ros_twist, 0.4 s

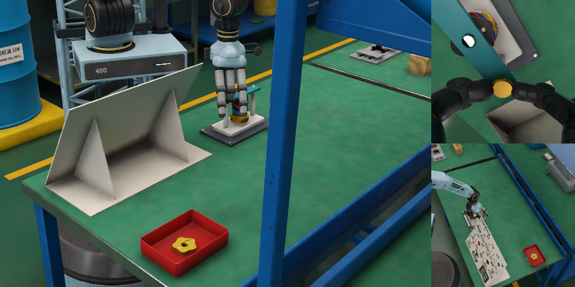R 486 252 975, 2 -1 -100, 98 -17 2, 19, tips 0 -23 158, 30 102 173, 0 19 160, -30 102 173. Base. Camera 1905 -309 1640, -83 31 -47, 34 94 2

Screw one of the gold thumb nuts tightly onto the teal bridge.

twist: {linear: {x: -0.005, y: 0.001, z: 0.000}, angular: {x: -0.01, y: -0.02, z: -1.41}}
gripper: {position: 0.004}
thumb: {thumb_x: 0.000, thumb_y: 0.000, thumb_z: 0.000}
index: {index_x: 0.000, index_y: -0.009, index_z: 0.004}
middle: {middle_x: 0.000, middle_y: 0.000, middle_z: 0.000}
ring: {ring_x: 0.000, ring_y: 0.000, ring_z: 0.000}
cmd_vel: {linear: {x: 0.000, y: 0.000}, angular: {z: 0.000}}
